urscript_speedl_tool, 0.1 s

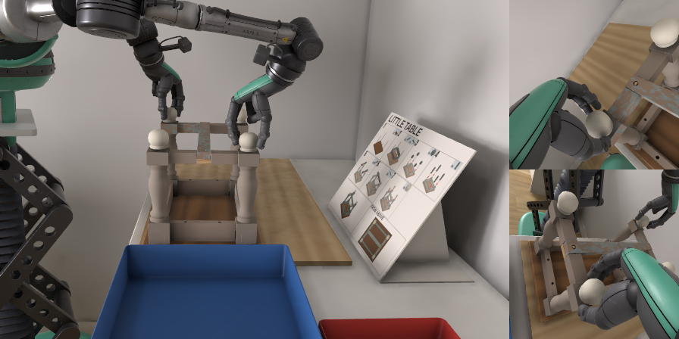R -1 210 949, 2 100 0, -80 1 60, 41, tips 16 19 125, 24 74 125, 7 77 126, -10 41 56, -22 41 52. L -205 210 1229, 1 100 -1, -32 -1 -95, 41, tips 17 -18 125, 25 -75 126, 7 -74 125, -10 -41 57, -22 -41 52. Base. Camera 459, 1 27 96, 100 -4 0

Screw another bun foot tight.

speedl(in_tool([0.000, 0.000, 0.000, -0.02, -0.07, -1.01]), a=5) # right
rq_move(141) # right
set_thumb([0.000, 0.000, 0.000]) # right
set_index([0.000, 0.000, 0.000]) # right
set_middle([0.000, 0.000, 0.000]) # right
set_ring([0.000, 0.000, 0.000]) # right
set_little([0.000, 0.000, 0.000]) # right
speedl(in_tool([-0.006, -0.002, -0.006, 0.00, 0.01, -1.02]), a=5) # left
rq_move(141) # left
set_thumb([0.000, 0.000, 0.000]) # left
set_index([0.000, 0.000, 0.000]) # left
set_middle([0.000, 0.000, 0.000]) # left
set_ring([0.000, 0.000, 0.000]) # left
set_little([0.000, 0.000, 0.000]) # left
set_base([0.000, 0.000, 0.00])
